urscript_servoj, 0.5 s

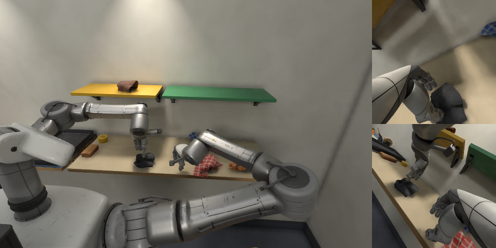R joints 46 106 -39 131 -104 35 -143, 502 -293 68, 29 11 -95, 89 35 31, 38, tips 14 24 134, 25 78 136, 6 78 135, -11 79 131. L joints 108 23 -78 84 -108 98 -76, 587 -102 71, 2 0 -100, -92 -39 -2, 57, tips 13 -15 134, 25 -87 136, 7 -87 136, -12 -87 132. Torso joints 502. Base. Camera -238 -360 622, 91 4 -42, 5 -100 2
servoj([0.8087, 1.8446, -0.6833, 2.2799, -1.8098, 0.6166, -2.4915]) # right
rq_move(162) # right
set_thumb([0.014, 0.024, 0.134]) # right
set_index([0.025, 0.078, 0.136]) # right
set_middle([0.006, 0.078, 0.135]) # right
set_ring([-0.011, 0.079, 0.131]) # right
servoj([1.8766, 0.3983, -1.3559, 1.4714, -1.8922, 1.7114, -1.3233]) # left
rq_move(116) # left
set_thumb([0.013, -0.015, 0.134]) # left
set_index([0.025, -0.087, 0.136]) # left
set_middle([0.007, -0.087, 0.136]) # left
set_ring([-0.012, -0.087, 0.132]) # left
set_torso([0.502])
set_base([0.000, 0.000, 0.0000])

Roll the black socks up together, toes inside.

servoj([0.8081, 1.8465, -0.6834, 2.2804, -1.8094, 0.6146, -2.4915]) # right
set_index([0.025, 0.078, 0.135]) # right
servoj([1.8222, 0.4155, -1.3637, 1.3792, -1.8839, 1.6585, -1.3985]) # left
rq_move(162) # left
set_thumb([0.014, -0.031, 0.132]) # left
set_index([0.024, -0.077, 0.135]) # left
set_middle([0.007, -0.080, 0.135]) # left
set_ring([-0.012, -0.082, 0.132]) # left
